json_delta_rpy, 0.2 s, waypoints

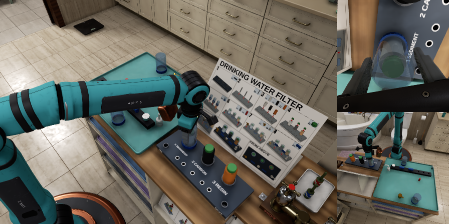R 550 -313 107, 0 0 -100, -99 -12 0, 66. Camera 48 -571 844, 55 38 -74, 54 -84 -3

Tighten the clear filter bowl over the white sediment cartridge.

{"arm": {"position": {"x": 0.0, "y": 0.1, "z": 0.6}, "rotation": {"roll": 0.1, "pitch": 0.1, "yaw": 10.9}}}
